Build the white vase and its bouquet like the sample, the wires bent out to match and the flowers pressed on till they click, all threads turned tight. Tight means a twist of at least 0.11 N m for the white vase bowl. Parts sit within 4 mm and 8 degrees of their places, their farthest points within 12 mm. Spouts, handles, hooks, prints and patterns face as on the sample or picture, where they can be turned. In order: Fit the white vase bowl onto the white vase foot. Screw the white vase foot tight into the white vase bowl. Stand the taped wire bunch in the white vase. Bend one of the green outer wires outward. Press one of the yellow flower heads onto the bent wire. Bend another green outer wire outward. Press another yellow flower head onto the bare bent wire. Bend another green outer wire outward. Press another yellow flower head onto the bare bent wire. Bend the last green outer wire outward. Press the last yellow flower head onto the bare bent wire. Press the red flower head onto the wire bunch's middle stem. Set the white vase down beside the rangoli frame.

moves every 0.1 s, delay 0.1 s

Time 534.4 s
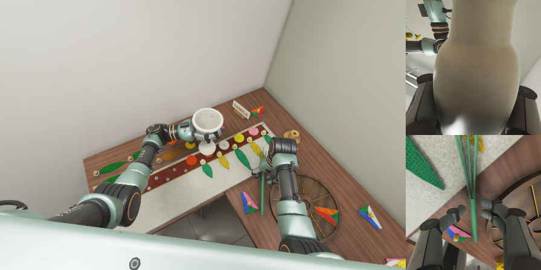C556 R563698327499600493599500484027t500477645i512521646m488522647e555630252 L512645358598480506494501600045t500535644i512476645m488470645e446624282

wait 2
R500501500502500500500t500503500i500497500m500495499
R500503501503499500500t500504500i500496500m500494499
R500503501
R500502500502499500500t500504500i500496500m500495500
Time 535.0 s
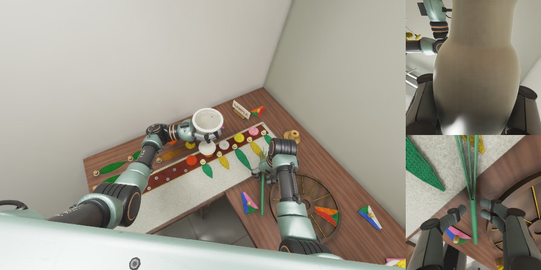C556 R563698327499600495599500484022t500479645i512519646m488519647e555630251 L513645358598480506494501600045t500535644i512476645m488470645e446624282

R500501500t500504500i500496500m500496500
Rt500504500i500496500m500496500
Rt500504500i500496500m500495500
Rt500504500i500496500
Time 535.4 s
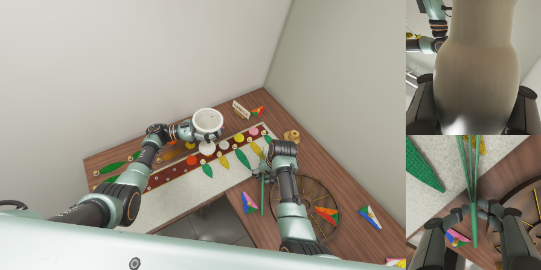C556 R563699328499600497599500485012t500485645i512514646m488514646e555630251 L513645358598480506494501600045t500535644i512476645m488470645e446624282

Rt500502500i500496500m500495500
Rt500501500i500499500m500499500
Rt500508496i500495497m500494497
Rt500516492i500489495m500488494
Rt500521489i500485493m500484492
Rm500485493
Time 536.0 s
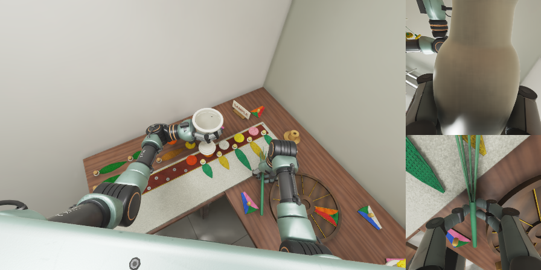C556 R563699328499600497599500485007t500487645i512512646m488511646e555630251 L513645358598480506494501600045t500535644i512476645m488470645e446624282

Rt500519491
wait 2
R500496499
R500493499
R500488499
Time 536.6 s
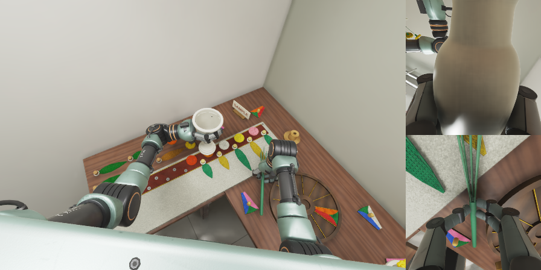C556 R563699328499600497599500485006t500488644i512512646m488511646e555630251 L512645358598480506494501600045t500535644i512476645m488470645e446624282

R500483499
R499477499
R499474499
R498471503501499501500
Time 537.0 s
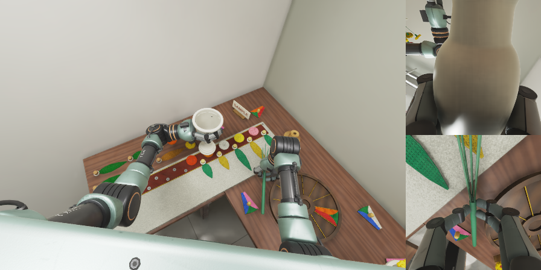C556 R563693328499600497599500485006t500488644i512512646m488511646e555630250 L512645358598480506494501600045t500535644i512476645m488470645e446624282

R496469508503498502500
R493469515505496504500
R490469522507494506500
R487469529509492507500
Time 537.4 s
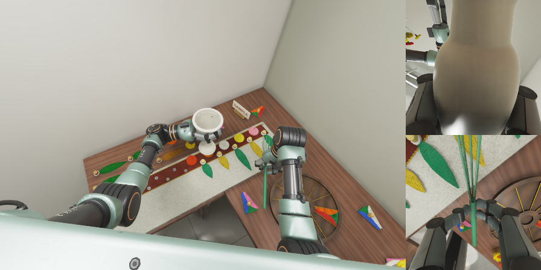C556 R561680331496600501599504488006t500488644i512512646m488511646e554630252 L513645358598480506494501600045t500535644i512476645m488470645e446624282

R485468533511491508500
R483466535512490509500
R483466533512489508500
R482464532513488508500
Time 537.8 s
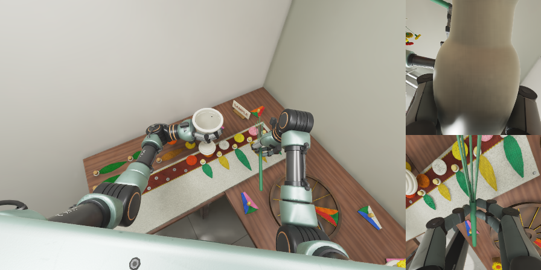C556 R555667345484598515599516503006t500488644i512512646m488511646e555628259 L513645358598480506494501600045t500535644i512476645m488470645e446624282

R481463530513488509500
R481462527513488509500
R481460526513488508500
R481459524513487508500
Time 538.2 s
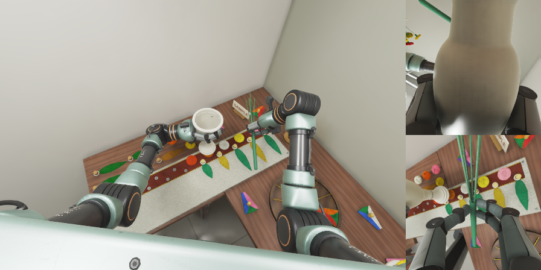C556 R546651359469591528594525524006t500488644i512512646m488511646e556624268 L513645358598480506494501600045t500535644i512476645m488470645e446624282

R479458522513486508500
R479457519513486508500
R478458515513486508500
R478458512514485508500
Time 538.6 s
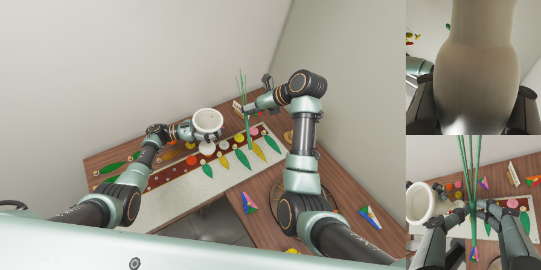C556 R537634369452580536584529547006t500488644i512512646m488511646e557620276 L512645358598480506494501600045t500535644i512476645m488470645e446624282

R478459510513485508500
R479460507513485508500
R480462504513484508500
R480463501513483508500
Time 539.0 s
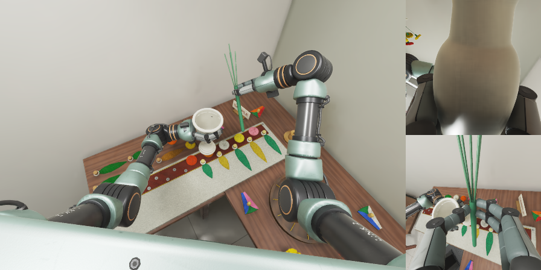C556 R527616374436566538568526569006t500488644i512512646m488511646e557615282 L512645358598480506494501600045t500535644i512476645m488470645e446624282

R480466498512484508500
R480470495511484509500
R481473492510483509500
R483477489510483509500
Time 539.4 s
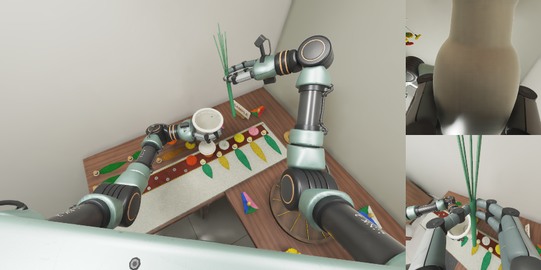C556 R518602374420551531546519587006t500488644i512512646m488511646e558611287 L512645358598480506494501600045t500535644i512476645m488470645e446624282

R484480487510483509500
R485486485509483510500
R486489483508483510500
R487494481507483511500
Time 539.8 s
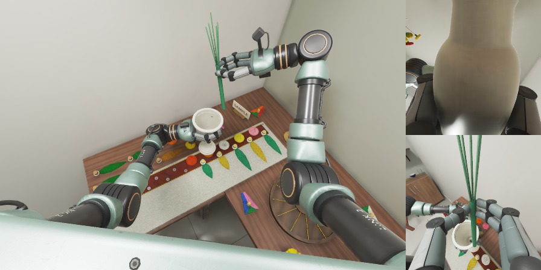C556 R511593369408537516521510597006t500488644i512512646m488511646e558609289 L512645358598480506494501600045t500535644i512476645m488470645e446624282

R489499481506484511500
R491503482504486510500
R493503484503488508500
R496502488502492506500
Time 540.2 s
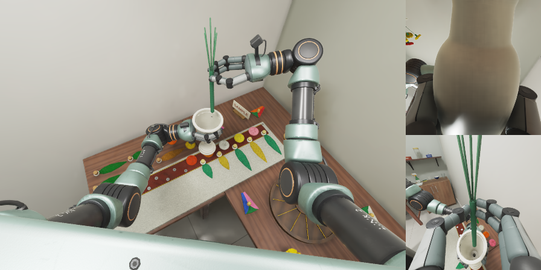C556 R506592361402521496496503600006t500488644i512512646m488511646e557609289 L512645358598480506494501600045t500535644i512476645m488470645e446624282

R498501492501495504500
R499501495
hold
hold
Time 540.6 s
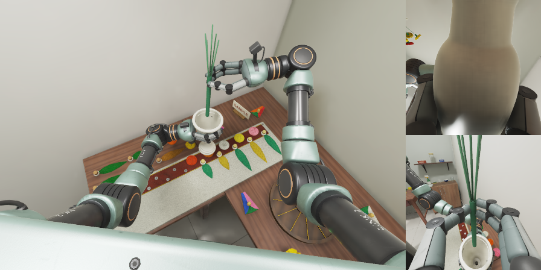C556 R505593358402515488488500599006t500488644i512512646m488511646e556609289 L512645358598480506494501600045t500535644i512476645m488470645e446624282

hold
R500504498501500499500
R499511498
R499520498502500499500
R499528499502500498500
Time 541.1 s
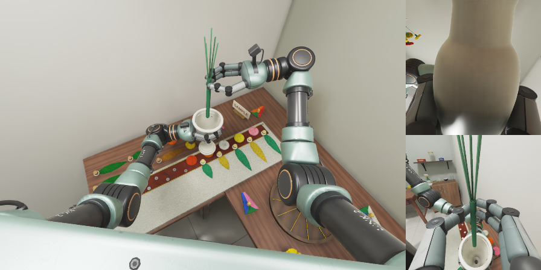C556 R505596358402516488488500599006t500488644i512512646m488511646e556610289 L512645358598480506494501600045t500535644i512476645m488470645e446624282

R500536499
R500538499
R501540498
R501537498
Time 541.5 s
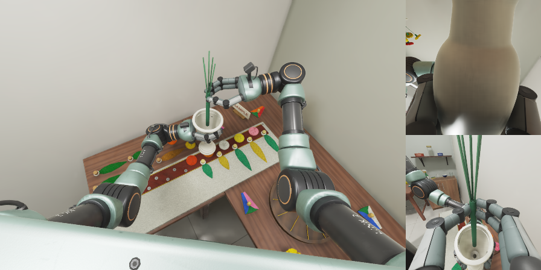C556 R504610358402518488488498599006t500488644i512512646m488511646e556612286 L513645358598480506494501600045t500535644i512476645m488470645e446624282

R500533498
R500527498
R500518499
R500512499
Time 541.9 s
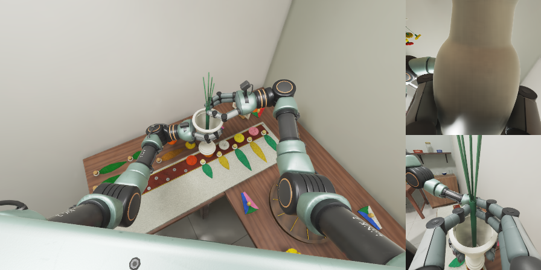C556 R505625358402518488488498599006t500488644i512512646m488511646e557613285 L512645358598480506494501600045t500535644i512476645m488470645e446624282

R500507499
R500506498
R500504498t500518492i500485493m500485493
R500503498
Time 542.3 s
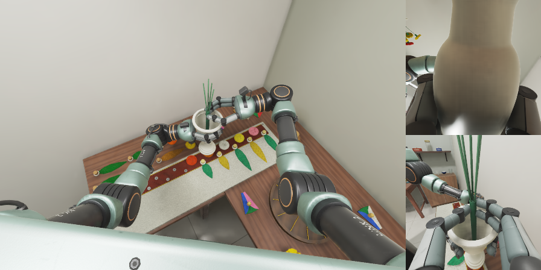C556 R505629358402518488488498599006t500488644i512512646m488511646e557613285 L512645358598480506494501600045t500535644i512476645m488470645e446624282

hold
hold
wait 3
R500498498
hold
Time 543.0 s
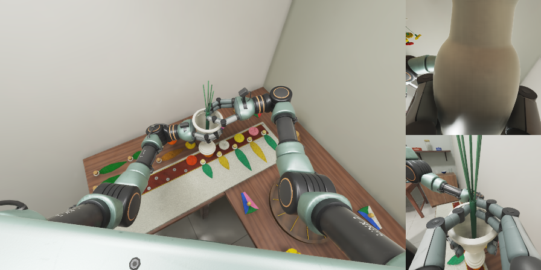C556 R505630358402518488488498599006t500488645i512512646m488511646e557613285 L512645358598480506494501600045t500535644i512476645m488470645e446624282

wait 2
R500500499501500498500t500515493i500487495m500488495
R500502499501500495500t500512495i500489496m500490496
R499504498501500490500t500510495i500491496m500491496
R499505498502500486500t500509496i500491497m500492497
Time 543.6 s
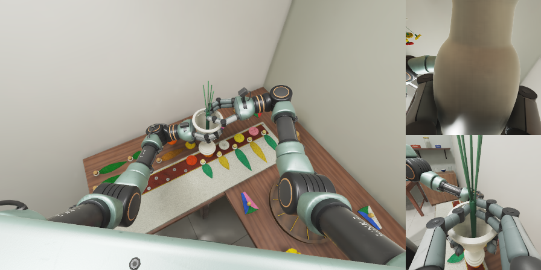C556 R505631358403521488488498599007t500487645i512512646m488511646e557613285 L512645358598480506494501600045t500535644i512476645m488470645e446624282

R499503498503500484500i500492497m500493497
R500502498502500484500t500508497i500493498m500494498
R500501498501500487500m500495498
R500500499501500491500m500497499
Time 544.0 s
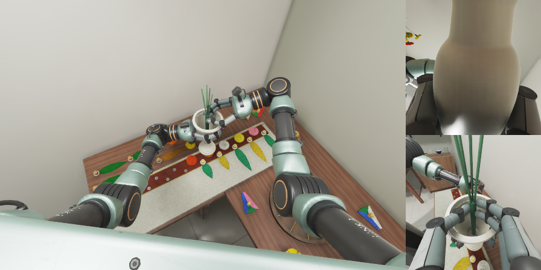C556 R504633358410542489487498599006t500487645i512512646m488509645e553614284 L513645358598480506494502600045t500535644i512476645m488469645e446624282

Ri500492497m500497499
hold
hold
Rt500503499i500496499m500499500
Rt500501500i500499500m500501500
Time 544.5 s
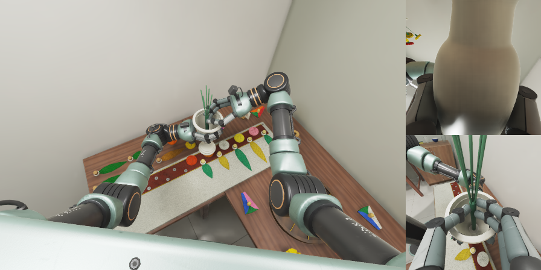C556 R504634358413549490487498599006t500487645i512512646m488509645e552613284 L513645358598480506494502600045t500535644i512476645m488469645e446624282

Rt500499500i500502500m500502500
Rt500497500i500503500m500503500
Rt500496499i500504499m500505500
Rt500493500i500506500m500510501
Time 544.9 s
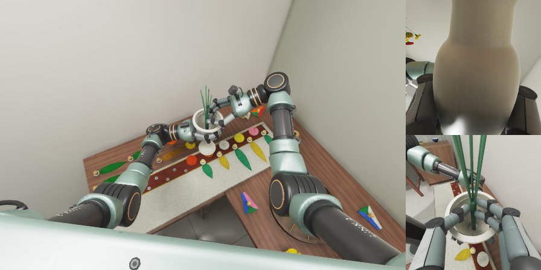C556 R504634358413549490487498599009t500486645i512514647m488509645e552613284 L513645358598480506494502600045t500535644i512476645m488470645e446624282

Rm500513501
Rm500514502
Ri500502500m500514502
Rm500514502
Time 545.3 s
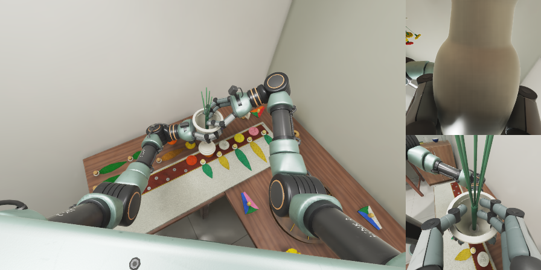C556 R504634357413549489487498599020t500479645i512519647m488515645e552613284 L513645358598480506494502600045t500535644i512476645m488470645e446623282

Rt500499500m500514502
Rm500513502 Li500510499m500523494
R503498500m500512502
R506495501
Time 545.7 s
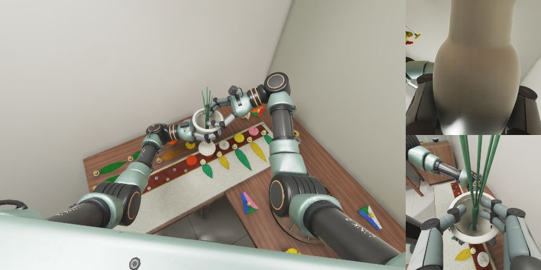C556 R504634357413549490487498599024t500478645i512520646m488520646e552614284 L513645358598480506495503600045t500535644i512476645m488470645e446623283

R512489502
R518482502m500508502
R522477501m500503501
R522475501500500500500m500494499
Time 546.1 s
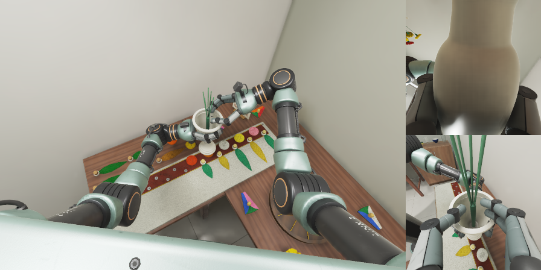C556 R509630358414549490487498599029t500478645i512520646m488529647e555613285 L513645358598480506495502600046t500535644i512475645m488469645e446624282

R519478501m500491499
R513484500
R508491499m500495499
hold
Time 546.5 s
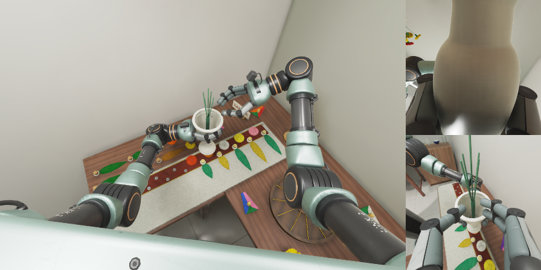C556 R517621359414549490487498599026t500478645i512520646m488523647e560611288 L512645358598480506494501600046t500535644i512475645m488469645e446624282

hold
Rm500499500
hold
R500497500500501500500t500504500i500495500m500496500 L501497500500499500500
R501493502500502500500m500495500 L502496503500498499500
R503487505500505499500t500504500 L504494509499496498500
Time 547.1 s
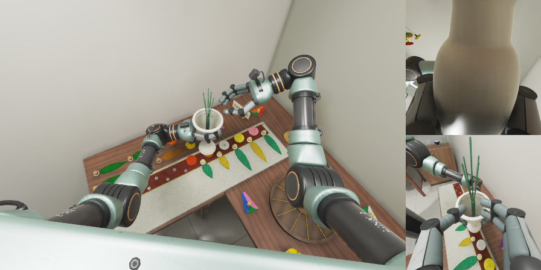C556 R518620359413549490488498599024t500479645i512520646m488520646e561610288 L513645358598480506494501600046t500535644i512475645m488469645e446624282

R505480508500508499500i500499500m500498500 L506491515499493496500
R506472511500511500500t500505499i500496499m500496499 L509488521499490494500
R507465514500514501500t500501500i500499500m500499500 L511487526498487493500
R505465514500515501500t500504499i500496499m500497499 L510487526497487494500
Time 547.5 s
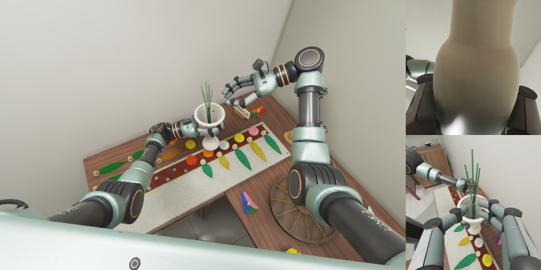C556 R520613364413550500499498600016t500483645i512516646m488516646e562609289 L515642365595474516484504599046t500535644i512475645m488469645e448622284

R500468514500514502500t500499501i500501501m500501501 L508489523496488495500
R494477511500511502500 L505492517497491496500
R490485509500508501500 L503494511498494497500
R490494505500504501500i500501500 L502496506499496499500
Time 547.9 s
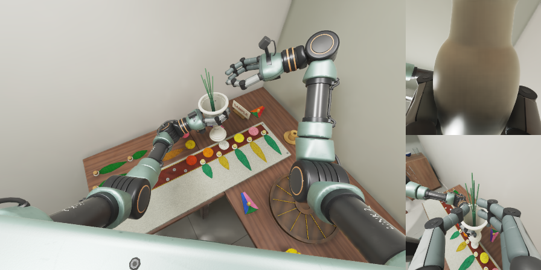C556 R520600370414548517518499598013t500484645i512514647m488515647e562608290 L518638375589467533469510594046t500535644i512475645m488469645e452621286

R490499503
R493502500500501500500 L500498499
hold
R499500498
